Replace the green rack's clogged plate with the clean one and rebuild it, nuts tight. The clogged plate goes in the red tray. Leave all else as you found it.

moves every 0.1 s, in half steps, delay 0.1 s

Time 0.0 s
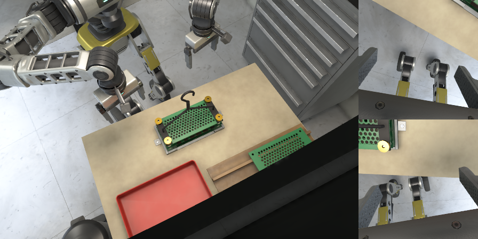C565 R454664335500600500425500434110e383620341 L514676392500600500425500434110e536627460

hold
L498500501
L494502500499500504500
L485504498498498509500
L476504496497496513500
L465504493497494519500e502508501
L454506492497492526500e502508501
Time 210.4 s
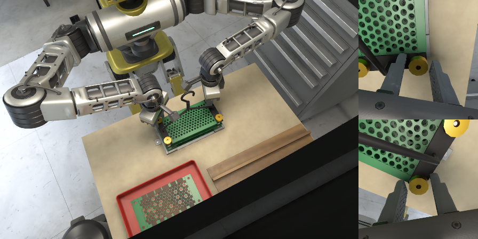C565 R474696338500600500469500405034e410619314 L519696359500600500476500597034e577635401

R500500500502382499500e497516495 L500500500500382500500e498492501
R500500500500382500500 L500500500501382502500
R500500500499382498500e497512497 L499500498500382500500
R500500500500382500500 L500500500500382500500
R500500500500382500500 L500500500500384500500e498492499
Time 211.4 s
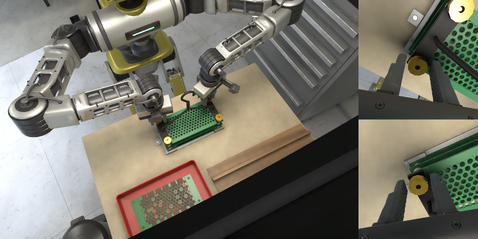C565 R474696338500600500594500534034e409627312 L519696359500600500438501421034e577633401

R500500500500432500500 L500500500498432501500
R500500500500476500500 L500500500498476501500
hold
L500500500
R500500500500502500466 L500500500500502500466
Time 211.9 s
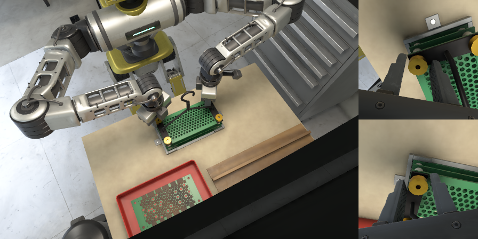C565 R474696338500600499564501577034e408629312 L519696359500600500487500401034e577632401

R500500500500512500500 L500500500500512500500
R500500500500528500500 L500500500500530500500
R500500500500564500500e501490502 L500500500500566500500
R500500500500600500500 L500500500500598500500
R500500500500616500500e501488504 L500500500500614500500e499502498
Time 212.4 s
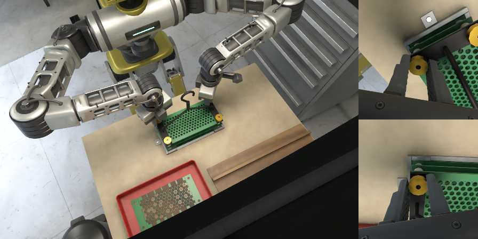C565 R474696338500600500582500558024e409628312 L519696359500600500461500408024e577632401

R500500500500618500500 L499500498500618500500
R500500500500618500500e501486504 L499500498500618500500
R500500500500618500500 L499500498500618500500
R500500500498618501500 L499500498500618500500e499502498
R500500500498618501500 L499500498500618500500
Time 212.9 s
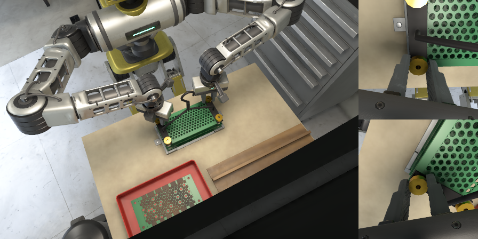C565 R474696338500600500588500453024e409625313 L519696359500600500400500493024e577634401

R500500500500618500500e501484504 L499500498500618500500
R500500500500618500500 L499500498500618500500
R500500500500618500500 L500500500500618500500
R500500500500618500500e502482506 L500500500498618501500e501500502
R498500501500618500500 L500500500498618501500
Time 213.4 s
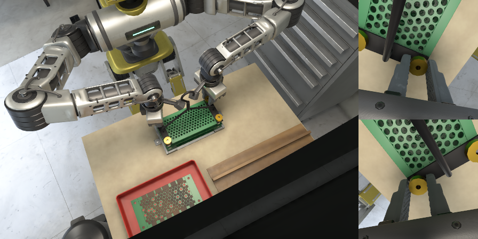C565 R474696338500600500497500400024e410621314 L519696359500600500450500587023e577636401

R498500501500618500500 L502500499500618500500
R500500500500618500500e504480507 L502500499500618500500
R500500500500618500500 L501500498498618501500
R500500500500618500500 L501500498498618501500e501500502
R500500500500618500500e507478511 L499500498500618500500
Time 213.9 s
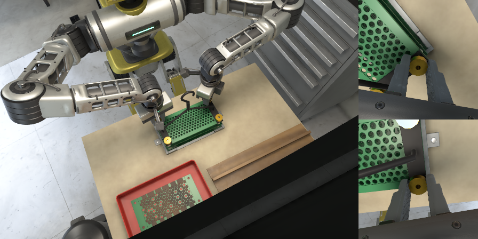C565 R474696338500600500409500459023e410616315 L519696359500600500556500583023e577637401

R500500500500618500500 L499500498498618501500
R500500500500610500500 L499500498498610501500
R500500500501568502500 L499500498500568500500
R500500500501524502500 L499500498500524500500
hold
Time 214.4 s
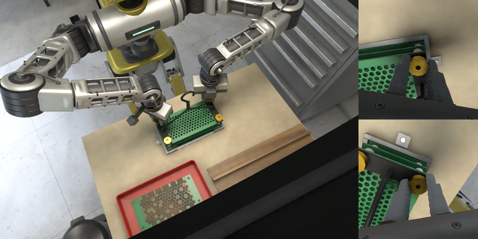C565 R474696338500600500414500551023e412612317 L519696359500600500600500502023e577637401

hold
R500500500500488500511 L499500498498488501511
R500500500500470500500e500500500 L499500498498470501500
R500500500500434500500 L500500500500434500500
R500500500500400500500 L500500500500400500500e498490499
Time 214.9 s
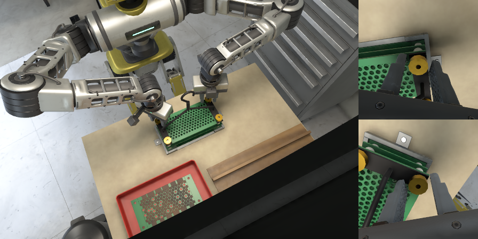C565 R474696338500600500410500544034e412612317 L519696359500600500600500510034e578638401

R500502500500386500500 L500500500500384500500
R500500500500382500500e498518492 L500500500500382500500
R500500500500382500500 L500500500500382500500
R500500500500382500500 L500500500500382500500
R500500500500382500500e498516494 L500500500500382500500e499494502
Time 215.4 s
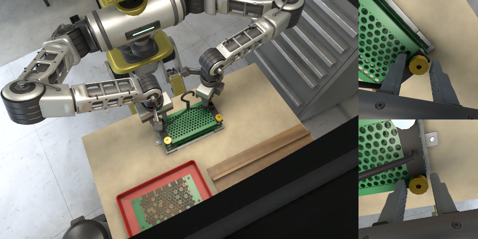C565 R474696338500600500417500445034e410617315 L519696359500600500542500591034e577636401

R500500500500382500500 L500500500500382500500
R500500500500382500500 L500500500500382500500
R499502498500382500500e499512496 L500500500501382502500e499494502
R499500498500382500500 L500500500500382500500
R500500500500382500500 L500500500500382500500
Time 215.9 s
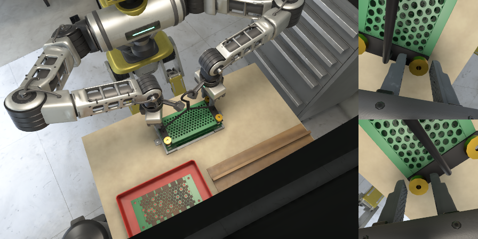C565 R474696338500600500513500401034e409622313 L519696359500600500437500577034e577635401

R500500500500382500500e499512496 L500500500500382500500e500494500
R500500500500384500500 L500500500500382500500
R501500502500382500500 L500500500500382500500
R500500500500382500500e499510498 L500502500500382500500e501492502
R500500500500382500500 L500500500500382500500
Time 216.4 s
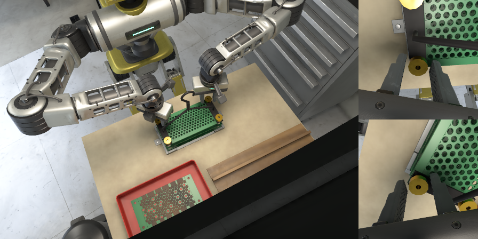C565 R474696338500600500595500468034e409626312 L519696359500600500403500477034e577634401

R500500500500382500500 L499498502500384500500
R500500500500382500500e499508498 L500500500500382500500
R500500500500390500500 L500500500500390500500
R500500500500432500500 L500500500500432500500
R500500500500476500500 L500500500498476501500
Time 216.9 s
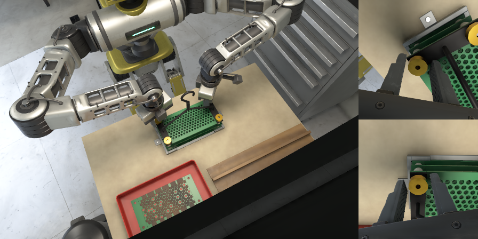C565 R474696338500600500572501570034e409628312 L519696359500600501476501403034e577632401

R500500500
hold
R500500500502504499466 L500500500502502499466
R500500500502512499500 L500500500502512499500
R500500500499528498500 L499500498500530500500e500494500
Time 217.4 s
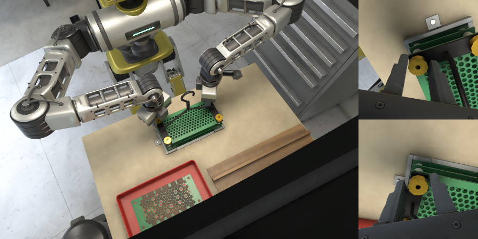C565 R474696338500600500564500576024e408629312 L519696359500600500486500401024e577632401

R500500500498566499500 L499500498498566501500
R500500500500600500500e503488503 L499500498500600500500
R500500500500614500500 L500500500500614500500
R500500500500618500500e501482504 L500500500500616500500
R499500498500618500500 L500500500500618500500
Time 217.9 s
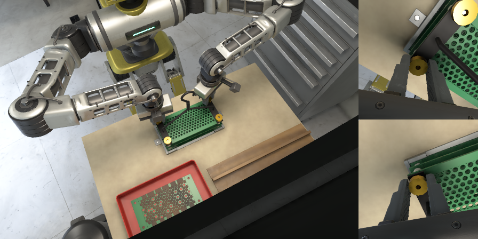C565 R474696338500600500598500518024e408627312 L519696359500600500426500433023e577633401

R499500498500618500500 L500500500500618500500e500502500
R499500498500618500500 L500500500500618500500
R500500500500618500500e501484504 L500500500500618500500
R500500500500618500500 L500500500500618500500
R500500500500618500500 L500500500500618500500e500502500
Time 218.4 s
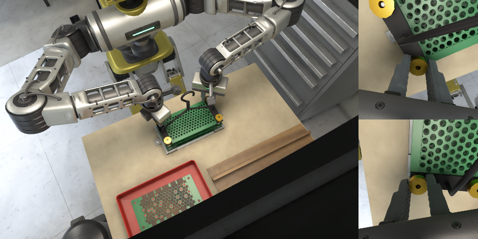C565 R474696338500600500559500420023e409623313 L519696359500600500407500537023e577634401

R500500500500618500500 L500500500500618500500
R500500500501618502500e506480507 L500500500500618500500
R500500500501618502500 L500500500500618500500
R500500500498618501500 L500500500500618500500e500500500
R500500500498618501500 L502500499500618500500
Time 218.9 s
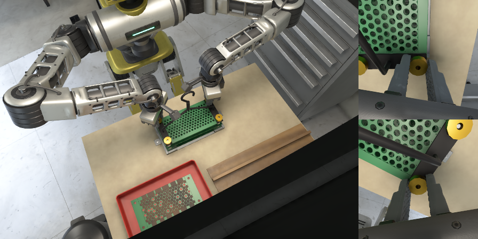C565 R474696338500600500454500411023e410619314 L519696359500600500492500600023e577636401

R500500500500618500500 L501500498500618500500
R500500500500618500500e506480509 L501500498500618500500
R500500500500618500500 L501500498500618500500
R500500500500618500500 L499500498500618500500e499500498
R500500500500610500500 L499500498500610500500
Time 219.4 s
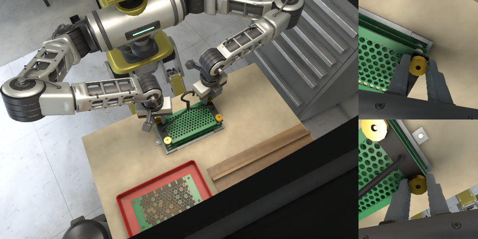C565 R474696338500600500400500503023e411614316 L519696359500600500586500551023e577637401

R500500500500568500500 L499500498498568501500
R500500500500524500500 L499500498498524501500
hold
hold
R500500500500488500511e503496503 L499500498500488500511
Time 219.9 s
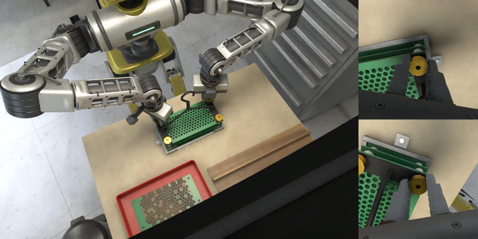C565 R474696338500600500415500553023e412612317 L519696359500600500600500500023e578638401

R500500500500470500500 L499500498500470500500
R499500498500434500500 L499500498500434500500
R499500498500400500500 L500500500500400500500e501490502
R500500500500386500500 L500502500500384500500
R500500500500384500500e496516493 L500500500500382500500
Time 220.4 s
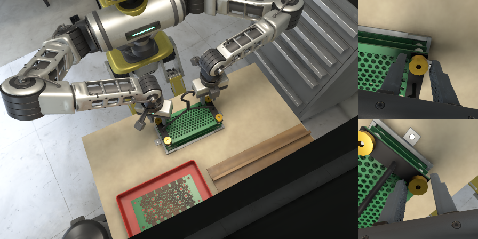C565 R474697338500600500400500508034e411614316 L519696359500600500589500545034e577637401

R500500500500382500500 L500500500500382500500
R500500500500382500500 L500500500500382500500
R500500500500382500500e498514494 L500500500500382500500e496492501
R500500500500382500500 L500500500500382500500
R500500500500382500500 L500500500500382500500
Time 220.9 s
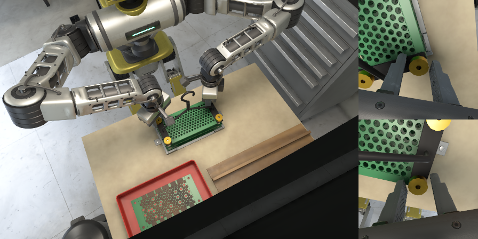C565 R474697338500600500448500414034e410619314 L519697359500600500498500600034e577636401

R500500500500382500500e499514496 L500500500500382500500
R500500500500382500500 L500500500500382500500
R500500500500382500500 L500500500500382500500e498488499
R500500500500382500500 L500500500500382500500
R500500500500382500500e499508498 L500500500500382500500
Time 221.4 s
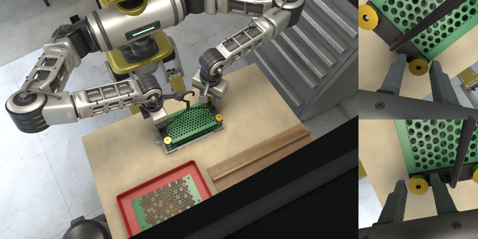C565 R474696338500600500555500416034e409624313 L519697359500600500409501542034e577634401

R500500500500382500500 L500500500501384502500
R500500500500382500500 L500500500501384502500
R500500500500382500500e499510498 L500500500500382500500e500490500
R500500500500382500500 L500500500500382500500
R500500500500382500500 L500500500500382500500
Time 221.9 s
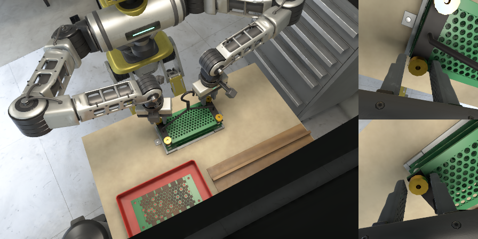C565 R474696338500600500599500512034e409627312 L519697359500600500422500437034e577633401

R500502500500390500500e499508498 L500500500500390500500
R500500500500432500500 L500500500500432500500
R500498500500476500500 L500500500500476500500
R500500500
L500500500
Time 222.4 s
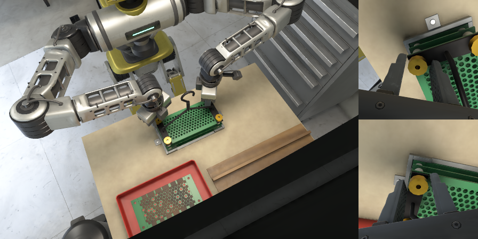C565 R474696338500600500564500577034e408629312 L519697359500600500486500401034e577632401

R500500500500504500466 L498500501500502500466
R500500500500512500500 L498500501500512500500
R500500500500528500500 L500500500498528501500
R500500500500566500500 L500500500500564500500
R500500500500600500500e501488502 L500500500500600500500e501502502
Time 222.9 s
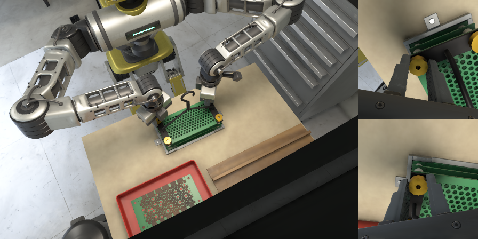C565 R474696338500600500572500570024e408629312 L519697359500600500476500403024e577632401

R500500500500614500500 L500500500500616500500
R500500500498618501500 L500500500500618500500
R500500500498618501500e503486503 L500500500500618500500e500502500
R500500500500618500500 L500500500500618500500
R500500500500618500500 L500500500500618500500
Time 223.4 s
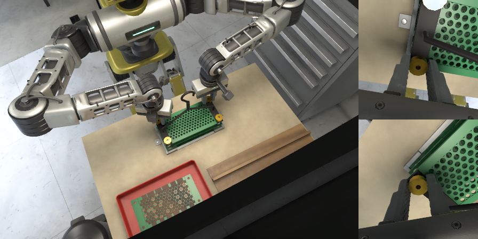C565 R474696338500600499597500474024e409626312 L519697359500600500404500471024e577634401

R500500500500618500500e501484504 L500500500500618500500
R500500500498618501500 L500500500500618500500
R500500500498618501500 L500500500500618500500e500502500
R500500500500618500500 L500500500500618500500
R500500500500618500500e502482506 L500500500500618500500
